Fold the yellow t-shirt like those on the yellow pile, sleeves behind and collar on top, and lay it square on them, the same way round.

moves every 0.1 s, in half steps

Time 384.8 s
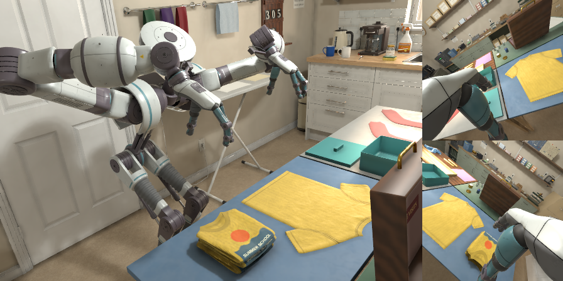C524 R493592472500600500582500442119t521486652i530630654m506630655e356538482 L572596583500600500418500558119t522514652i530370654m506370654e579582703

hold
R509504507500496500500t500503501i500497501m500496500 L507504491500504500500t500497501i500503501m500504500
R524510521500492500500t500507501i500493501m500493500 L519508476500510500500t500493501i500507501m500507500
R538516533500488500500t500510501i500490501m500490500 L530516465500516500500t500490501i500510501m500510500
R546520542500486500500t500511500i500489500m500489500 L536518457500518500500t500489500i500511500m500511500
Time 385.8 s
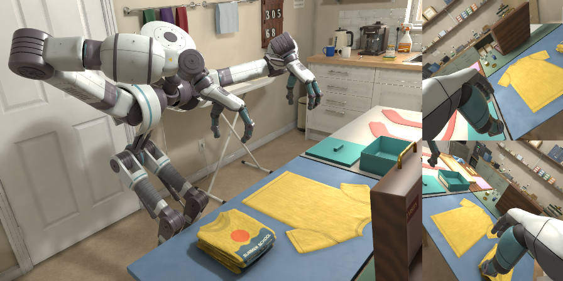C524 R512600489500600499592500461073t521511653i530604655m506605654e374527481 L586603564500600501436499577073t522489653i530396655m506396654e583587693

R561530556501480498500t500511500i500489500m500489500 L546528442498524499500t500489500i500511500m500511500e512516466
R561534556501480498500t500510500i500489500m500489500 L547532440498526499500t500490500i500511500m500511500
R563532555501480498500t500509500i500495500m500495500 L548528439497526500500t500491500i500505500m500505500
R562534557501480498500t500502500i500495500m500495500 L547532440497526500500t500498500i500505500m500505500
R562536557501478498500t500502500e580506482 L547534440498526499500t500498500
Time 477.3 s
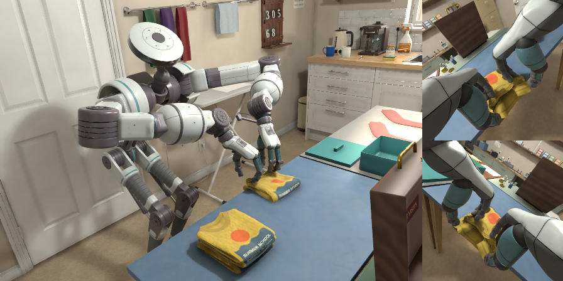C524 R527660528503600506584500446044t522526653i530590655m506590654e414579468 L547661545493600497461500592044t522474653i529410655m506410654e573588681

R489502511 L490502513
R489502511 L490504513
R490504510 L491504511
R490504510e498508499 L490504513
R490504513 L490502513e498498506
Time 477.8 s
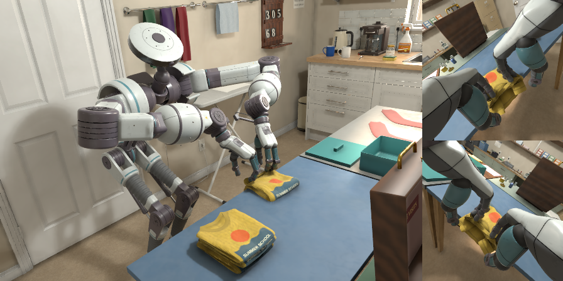C524 R524661531503600506584500446044t522526653i530590655m506590654e414580468 L544662548493600497461500592044t522474653i529410655m506410654e572589684

R487504513 L489504514
R490500513e497502498 L490500513
R487508513 L489508514e500504510
R490504510 L491504511
R493498509 L493496509
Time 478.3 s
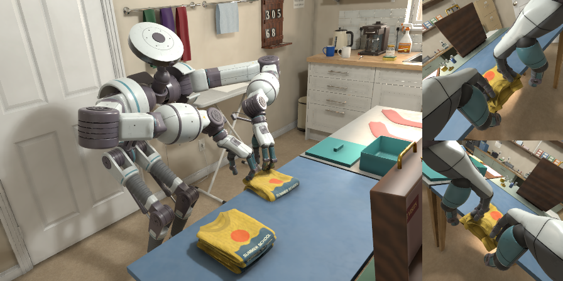C524 R521661534504600506584500446044t522526653i530590655m506590654e414580468 L542662551493600497461500592044t522474653i529410655m506410654e572589686

R489506511e500510497 L489506514
R491502511 L491502511
R491502511 L493502509
R493502509 L493502509
R493500509 L493502509
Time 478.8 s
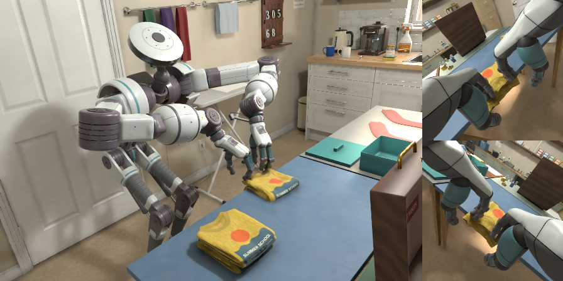C524 R519662536503600506584500446044t522526653i530590655m506590654e414581468 L540663554493600497460500592044t522474653i529410655m506410654e572590688

hold
hold
hold
hold
R497492500500500497500t500497500i500503500m500503500 L499492502498500499500t500502500i500497500m500497500
R494486501498500496500t500494500i500506500m500507500 L499484504497500498500t500506500i500494500m500494500
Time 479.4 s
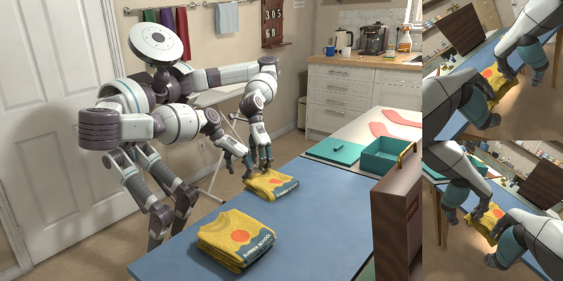C524 R518661537505600506584499446046t522525653i530591655m506591654e414581468 L540662555494600496461501592046t521475653i529409655m506409654e572590689

R496482499495500493500t500491500i500509500m500510500 L499480504494500498500t500509500i500491500m500491500
R501484496493500492500t500489500i500511500m500511500 L502480501491500495500t500511500i500490500m500489500
R505486494493500489500t500488500i500511500m500511500 L504484498489500494500t500512500i500489500m500489500
R506486492492502488500t500488500i500511500m500511500 L507486495488500493500t500512500i500489500m500489500
R507488491490502487500t500488500i500511500m500511500 L507488495485500493500t500512500i500489500m500489500
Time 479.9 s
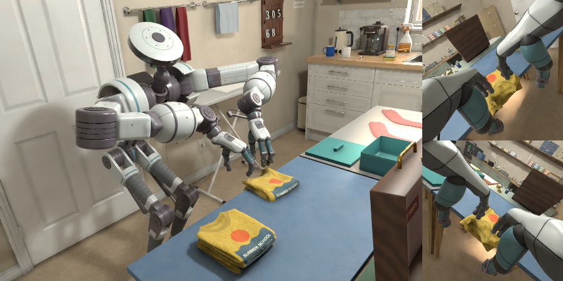C524 R519657535513599499583489446079t521508653i530608655m506608655e412580468 L540657554498599487461511591079t521492653i529393655m506392654e571591693

R509490489488502486500t500488500i500511500m500511500 L507488495482500491500t500511500i500489500m500489500e497514526
R509500489488500483500t500488500i500511500m500511500 L508496496479500491500t500511500i500489500m500489500
R509508489486500482500t500490500i500510500m500510500 L508506493477500490500t500510500i500490500m500490500
R509514489483502479500 L508516493477500490500t500507500m500493500
R510516490483502476500 L508518493476500489500i500497500
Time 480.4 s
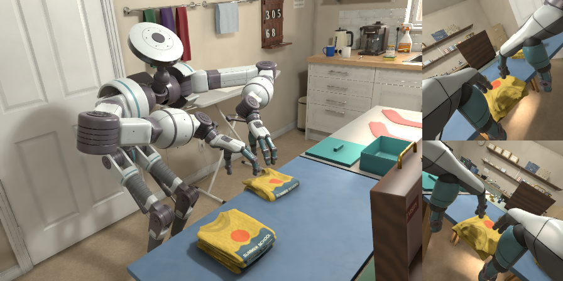C524 R522658532529595487579469448110t521493653i530623655m506623655e413583467 L543658552507595469463531587109t521507653i530377655m506378654e570598699

R509518492483502476500 L507520495474500487500
R506520492483502476500e511544496 L505518497473498486500
R505520494481502475500e516550500 L502520497473498486500
R504522495481502475500 L502522497470500486500
R503522500480502474500 L500524497470500486500
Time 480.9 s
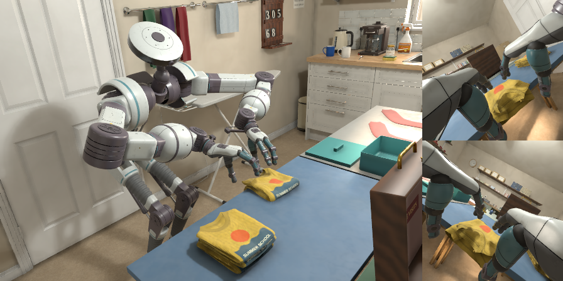C524 R524662530548583472569445453110t521493653i530623655m506623655e416594467 L545662550517583447467555577110t521507653i530377655m506377654e567615706

R502524501480502474500 L500526500470500486500e479576524
R500522500480502474500 L498522499471500485500
R501522498481502475500 L497524498471500485500
R503522500481500475500 L498524496473498486500
R503524500483500476500 L500524497472500488500
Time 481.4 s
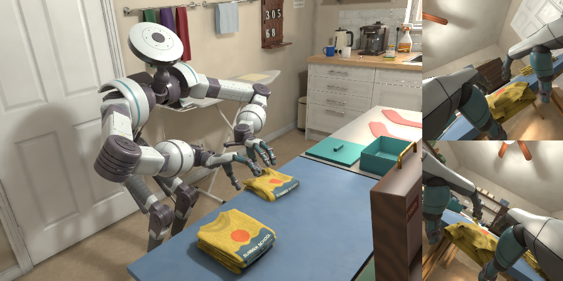C524 R526666529564565459554424464110t521493653i530623655m506623655e423606468 L545666549527565429474576560110t521507653i530377655m506377654e561634711

R504522498485502478500 L499522494474500487500
R504520498483502479500 L499522494476500489500
R505518497485502480500 L501518493477500490500e478550498
R507514495488502483500 L503514492479500491500
R507510495488502486500 L503510490482498491500
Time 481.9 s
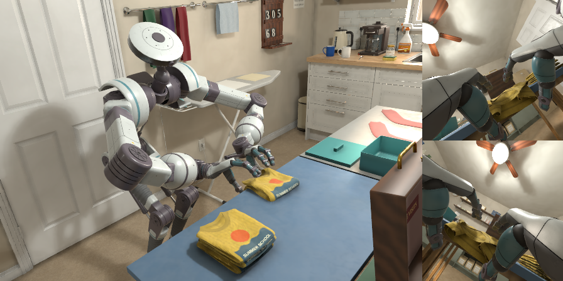C524 R527670528573547451539412473110t521493653i530623655m506623655e429615471 L545669547532547418482588544110t521507653i530377655m506377654e555648712

R505506497490500487500 L502510491485498493500
L499506494
R501502498
R500500500
hold
Rt500501500i500499500m500499500 Lt500498500i500501500m500502500
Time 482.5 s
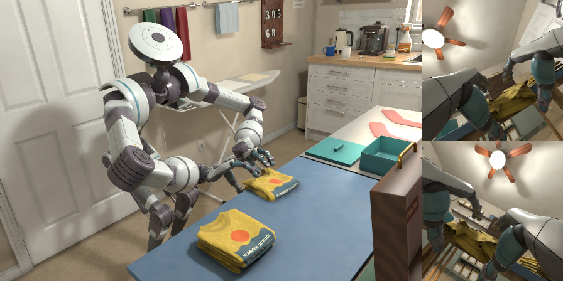C524 R528670528575542450535409476110t521493653i530623655m506623655e431617472 L545670546534542416484591539110t521507653i530377655m506377654e553652711

R505504494t500505500i500495500m500495500 L504502495t500495500i500504500m500505500
R509506489 L506506489i500504500m500505500
R511508489t500504500i500496500m500495500 L508508486t500496500i500504500m500505500
R510508490t500504500i500496500m500495500 L510508487t500496500i500504500m500505500
R512506492t500504500i500496500m500495500 L511506489t500495500i500504500m500505500
